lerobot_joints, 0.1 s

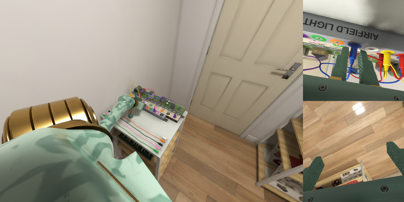R joints 17 140 -10 122 162 -86 39, 294 -398 421, 0 0 -100, 0 100 0, 110. L joints -7 25 29 97 50 -60 6, 425 555 57, 71 20 -68, -27 96 1, 18. Torso joints 418. Base. Head 50 42. Camera 94 64 622, 48 57 -67, 77 -64 0
{"right_j1.pos": 17.4, "right_j2.pos": 140.1, "right_j3.pos": -10.4, "right_j4.pos": 122.3, "right_j5.pos": 161.9, "right_j6.pos": -86.5, "right_j7.pos": 38.9, "right_grip.pos": 100, "left_j1.pos": -6.9, "left_j2.pos": 25.3, "left_j3.pos": 29.0, "left_j4.pos": 96.7, "left_j5.pos": 50.3, "left_j6.pos": -60.1, "left_j7.pos": 6.4, "left_grip.pos": 17, "t1.pos": 417.5, "forward.pos": 0.0, "left.pos": 0.0, "turn_left.pos": 0.0, "pan.pos": 50.1, "tilt.pos": 41.9}

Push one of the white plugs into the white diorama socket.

{"right_j1.pos": 17.5, "right_j2.pos": 140.1, "right_j3.pos": -10.4, "right_j4.pos": 122.4, "right_j5.pos": 161.9, "right_j6.pos": -86.5, "right_j7.pos": 38.9, "right_grip.pos": 100, "left_j1.pos": -12.2, "left_j2.pos": 26.2, "left_j3.pos": 31.6, "left_j4.pos": 104.8, "left_j5.pos": 52.7, "left_j6.pos": -65.7, "left_j7.pos": 9.9, "left_grip.pos": 17, "t1.pos": 417.5, "forward.pos": 0.1, "left.pos": 0.0, "turn_left.pos": 0.0, "pan.pos": 50.1, "tilt.pos": 41.9}
